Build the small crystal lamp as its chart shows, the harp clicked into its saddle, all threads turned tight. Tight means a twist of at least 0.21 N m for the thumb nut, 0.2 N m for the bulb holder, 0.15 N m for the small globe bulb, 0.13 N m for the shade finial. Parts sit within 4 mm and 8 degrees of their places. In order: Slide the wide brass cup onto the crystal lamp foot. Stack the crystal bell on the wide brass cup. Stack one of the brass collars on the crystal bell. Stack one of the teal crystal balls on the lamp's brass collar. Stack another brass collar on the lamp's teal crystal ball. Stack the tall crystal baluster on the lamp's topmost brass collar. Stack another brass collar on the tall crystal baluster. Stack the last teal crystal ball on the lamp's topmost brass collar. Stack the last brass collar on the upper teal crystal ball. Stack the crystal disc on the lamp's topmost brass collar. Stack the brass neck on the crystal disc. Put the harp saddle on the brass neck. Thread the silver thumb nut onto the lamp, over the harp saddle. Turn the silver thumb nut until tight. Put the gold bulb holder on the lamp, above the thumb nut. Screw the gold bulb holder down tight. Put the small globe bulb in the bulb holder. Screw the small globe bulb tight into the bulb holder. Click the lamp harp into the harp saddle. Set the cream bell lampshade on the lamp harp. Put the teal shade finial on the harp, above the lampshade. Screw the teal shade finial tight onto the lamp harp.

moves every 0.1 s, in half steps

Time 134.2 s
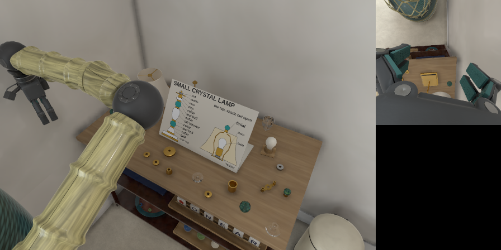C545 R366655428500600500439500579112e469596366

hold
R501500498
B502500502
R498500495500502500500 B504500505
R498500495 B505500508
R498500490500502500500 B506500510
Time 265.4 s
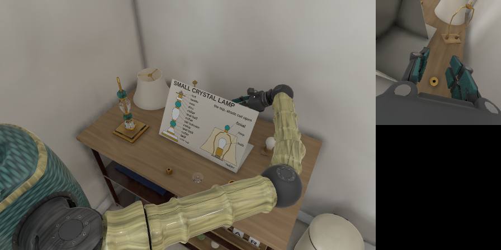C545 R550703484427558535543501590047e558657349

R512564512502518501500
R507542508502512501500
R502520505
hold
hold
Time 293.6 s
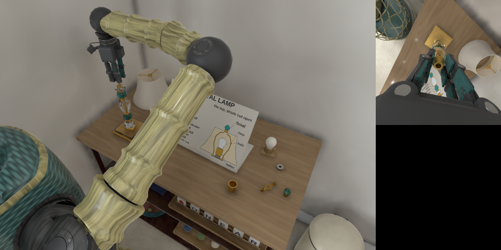C545 R423652478500600499521501598025e511586396

R500540500
R500534500
R498526499
R498518499
R500510500
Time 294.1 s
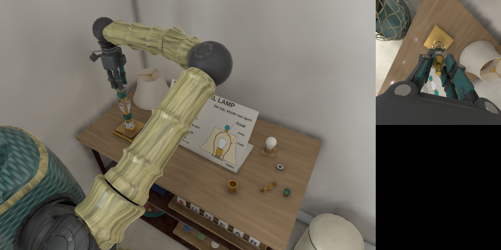C545 R423660478500600499521501598025e511589398

hold
hold
R500502500500500500518
hold
hold
hold
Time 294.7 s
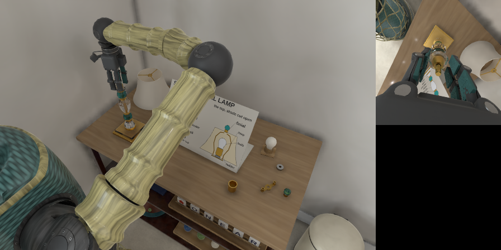C545 R423660478500600499521501598043e512590398

hold
hold
R500476500
R503454499500500500504
R513446495
R529450489500500500508
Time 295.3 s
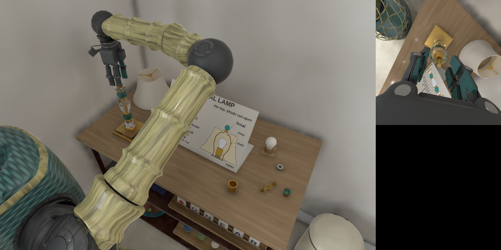C545 R424654477500600499521501598047e512586396

R558472478
R582496469500500500508
R595508464
R600508464498500499508
R600508464
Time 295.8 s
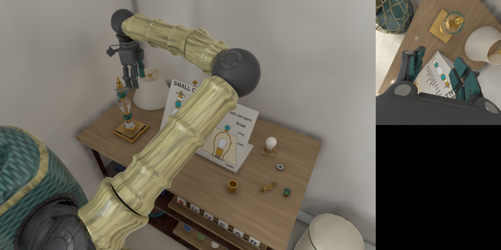C545 R446650469500600500521500598070e527586381

R601508462500500500508
R601510462e564526430
R601510462498500499508
R599512461498502499500
R598514459498504499500
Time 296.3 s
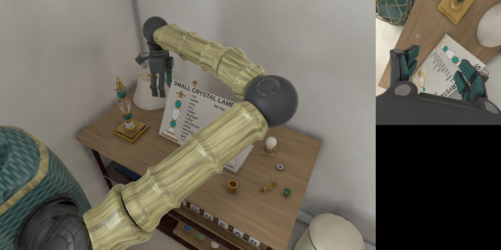C545 R473653458500600500522501598086e544592361

R597518456498508499500
R595522455498510499500
R591526454500512500500
R590530451501516498500e540532421
R588534446499518497500
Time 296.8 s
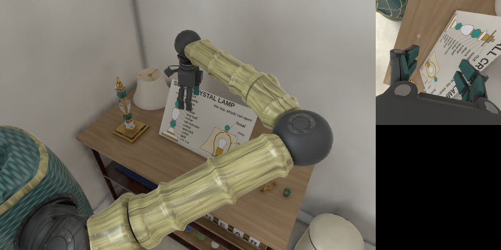C545 R499660445499600500532500595086e556599339

R586538447498520499500
R580540444500524500500
R578542443500526500500
R576544440498528499500e521534420
R574550439498530499500e518538422
